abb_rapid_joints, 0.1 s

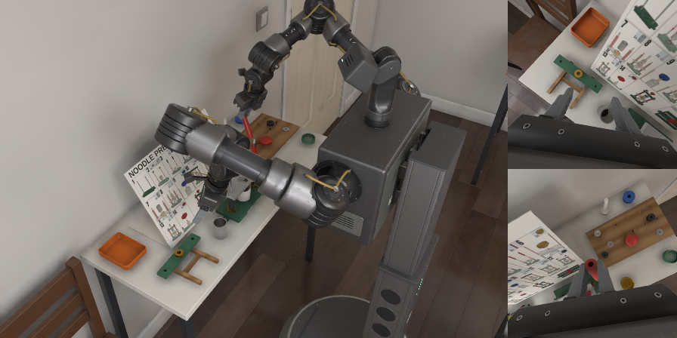R joints 118 18 -117 107 -70 -2 12, 576 -171 260, 36 -9 -93, -26 -97 0, 18. L joints 117 18 -132 133 -67 -20 44, 476 241 182, 39 19 -90, 44 -90 0, 68. Torso joints 743. Base. Camera -260 1092 1322, 40 -64 -66, -85 -53 -1
T_ROB_R: MoveAbsJ [117.6,18.3,-116.9,107.3,-69.9,-1.5,11.6], vmax, fine, tool0;
T_ROB_R: g_MoveTo 17.8;
T_ROB_L: MoveAbsJ [116.7,18.1,-131.5,132.8,-67.2,-20.4,44.0], vmax, fine, tool0;
T_ROB_L: g_MoveTo 68.0;
Set_torso [743.3];
Set_base [0.0,0.0,0.0];

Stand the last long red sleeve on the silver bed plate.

T_ROB_R: MoveAbsJ [119.0,16.6,-115.6,112.1,-68.8,-6.8,9.2], vmax, fine, tool0;
T_ROB_R: g_MoveTo 7.6;
T_ROB_L: MoveAbsJ [116.6,18.2,-131.5,132.8,-67.2,-20.4,44.0], vmax, fine, tool0;
